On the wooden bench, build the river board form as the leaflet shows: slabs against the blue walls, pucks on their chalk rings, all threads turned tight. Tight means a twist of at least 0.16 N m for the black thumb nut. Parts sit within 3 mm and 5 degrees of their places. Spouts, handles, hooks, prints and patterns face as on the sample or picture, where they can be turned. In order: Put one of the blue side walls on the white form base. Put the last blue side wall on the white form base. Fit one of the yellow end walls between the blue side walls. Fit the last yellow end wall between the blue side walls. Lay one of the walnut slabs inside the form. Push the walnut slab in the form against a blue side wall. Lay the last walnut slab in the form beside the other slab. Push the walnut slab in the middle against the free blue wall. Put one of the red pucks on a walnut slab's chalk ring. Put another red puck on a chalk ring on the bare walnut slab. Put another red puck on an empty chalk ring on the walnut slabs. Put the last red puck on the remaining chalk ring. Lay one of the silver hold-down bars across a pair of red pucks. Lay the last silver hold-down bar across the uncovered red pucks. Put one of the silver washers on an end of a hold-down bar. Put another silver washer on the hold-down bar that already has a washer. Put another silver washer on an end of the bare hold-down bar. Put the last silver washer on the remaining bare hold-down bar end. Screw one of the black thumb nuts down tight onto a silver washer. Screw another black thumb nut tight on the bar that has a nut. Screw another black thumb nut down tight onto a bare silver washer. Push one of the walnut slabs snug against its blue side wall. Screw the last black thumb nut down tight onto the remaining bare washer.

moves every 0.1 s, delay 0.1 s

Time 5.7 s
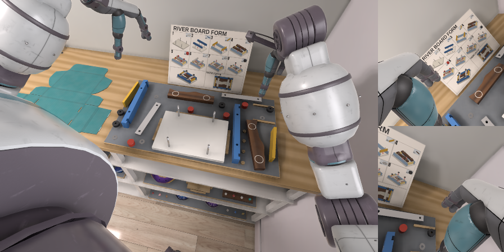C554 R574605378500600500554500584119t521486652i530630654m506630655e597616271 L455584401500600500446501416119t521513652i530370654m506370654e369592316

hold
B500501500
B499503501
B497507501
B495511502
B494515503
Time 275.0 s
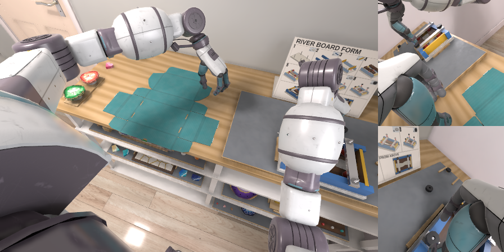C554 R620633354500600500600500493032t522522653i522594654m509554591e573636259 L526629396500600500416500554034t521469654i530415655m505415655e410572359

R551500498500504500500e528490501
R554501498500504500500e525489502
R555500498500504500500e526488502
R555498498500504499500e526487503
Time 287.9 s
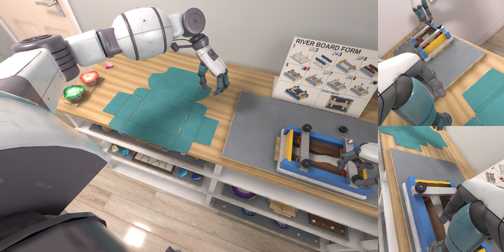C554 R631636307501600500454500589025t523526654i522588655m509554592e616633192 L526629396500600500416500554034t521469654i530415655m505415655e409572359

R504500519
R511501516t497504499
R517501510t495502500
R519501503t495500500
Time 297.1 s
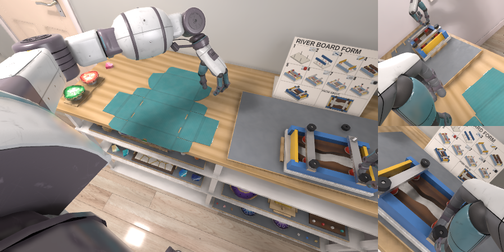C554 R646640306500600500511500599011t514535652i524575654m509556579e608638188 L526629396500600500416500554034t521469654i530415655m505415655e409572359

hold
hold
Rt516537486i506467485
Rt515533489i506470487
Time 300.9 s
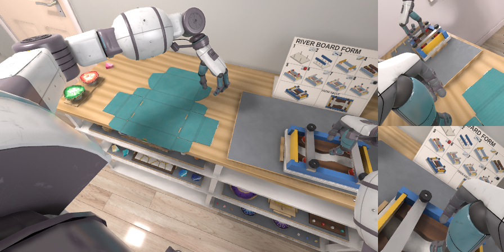C554 R631639335501600501530499595023t521528653i522588655m509554593e602641214 L526629396500600500416500554034t521469654i530415655m505415655e409572359

R502504499510499497500t500510500i501493500
R501507499512499496500i500495500
R502507499512500496500t500502500i500496500
R501508499511500496500t500502500
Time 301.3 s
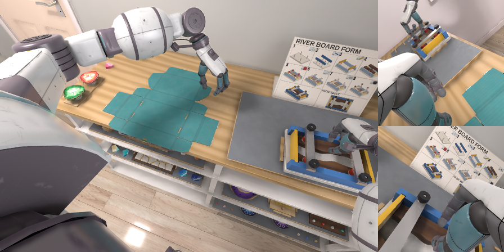C554 R632640335505599513528486595008t521538653i523579655m509554593e598644207 L526629396500600500416500554034t521469654i530415655m505415655e409572359

R501509499509500497500t501505499i501493498m500500499
R501509499507499498500t500499500i500499500m500501500e486507487
R501509500505499499500t500499500i500499500e489505491
R500510500t500506499i501494499m500500498
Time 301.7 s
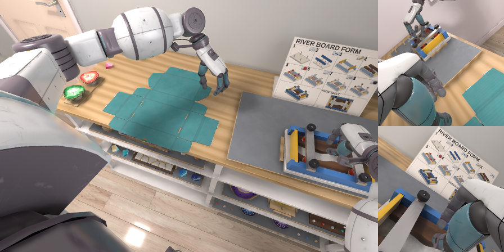C554 R633643335509596526527473592002t522541652i524573654m509554592e592647199 L526629396500600500416500554034t521469654i530415655m505415655e409572359

R500510500t500499501i500502501m500500501
R500510500t500500501m500500501
R500508500i499505501
R501504502
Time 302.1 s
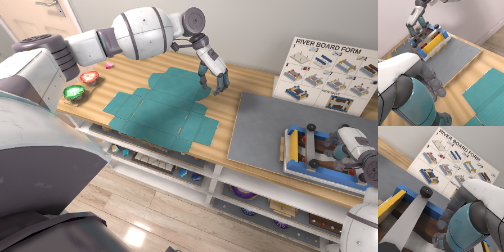C554 R633647335509596528526471592003t521541653i524574655m509555593e590648197 L526629396500600500416500554034t521469654i530415655m505415655e409572359

R502502504
R502500506
R502499505
R501500503
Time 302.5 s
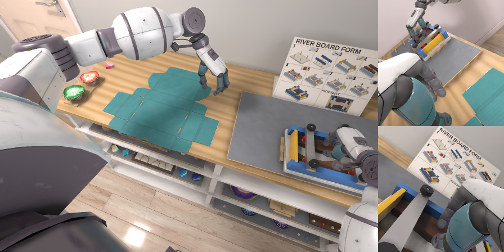C554 R633648336509596528526471592006t521539654i524576655m509555593e590648198 L526629396500600500416500554034t521469654i530415655m505415655e409572359

Rt500503499
Rt500504499
Rt500505499
hold
Rt500506498
Rt500507498
Rt500507498
Rt500507499
Rt500507499
hold
Rt501505499i500501500
R500500500499500500500t501500499i499505500
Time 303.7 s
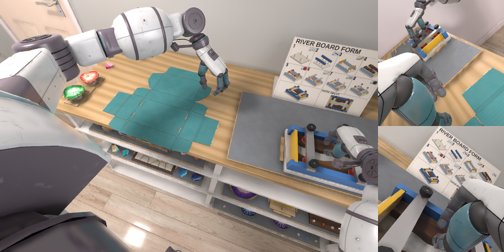C554 R633648337509596528526471592004t521541653i524576655m509555593e591648199 L526629396500600500416500554034t521469654i530415655m505415655e409572360

R499498498498500500500t501495499i499508500
R499497499498500500500t501489499i499510500
R499495500498500501500t500485500i499511499
R499494501498500501500t500485501i499511500
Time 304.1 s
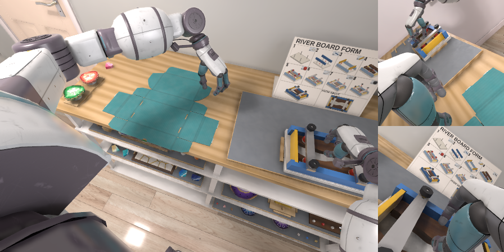C554 R633647336509596525527473593016t522534652i523585655m509555593e591648199 L526629396500600500416500554034t521469654i530415655m505415655e409572359

R500493502498501501500t500487501i499511500
R500494503498501500500t500488501i499511500
R499494504497500501500t500488500i500511500
R499495505497500501500t500488500i500511500
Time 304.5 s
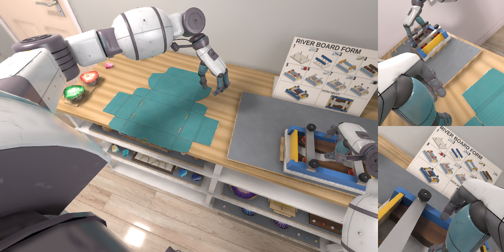C554 R633645337508597523528476593039t521517653i521599655m509555593e593647202 L526629396500600500416500554034t521469654i530415655m505415655e409572359

R500494506t500488500i500511500
R500496507498500501500
R500496507498500501500
R500497507497500500500
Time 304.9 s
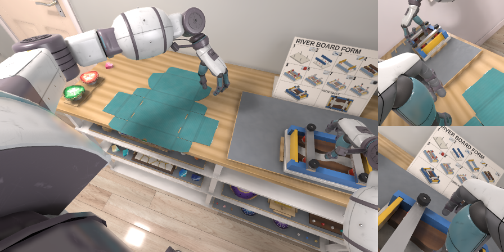C554 R633643339507598519528480594058t521505653i521611655m509555593e595646207 L526629396500600500416500554034t521469654i530415655m505415655e409572359

R499498506497501500500i500501500
R499498506498501501500
R499498505498500501500
R499500504498500501500
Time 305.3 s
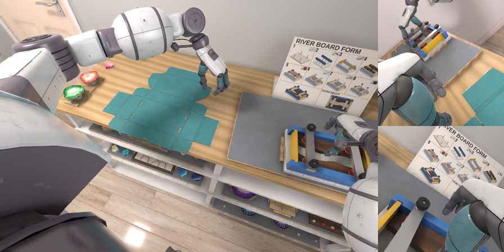C554 R632642342506599516529483594060t521504653i521612655m509555593e596645211 L526629396500600500416500554034t521469654i530415655m505415655e409572359

R499500504498500501500
R499500504498500501500
R499499503498500501500
R499500503498500501500
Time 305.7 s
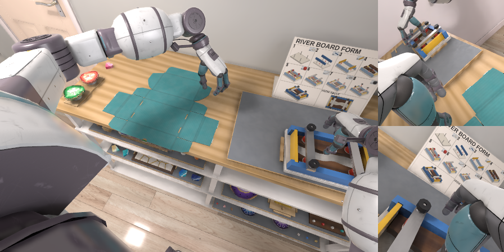C554 R632642343505599513529486595060t521503653i521612655m509555593e597644214 L526629396500600500416500554034t521469654i530415655m505415655e409572359

R499500502498501500500
R500500502497501500500
hold
R501504501499500501500
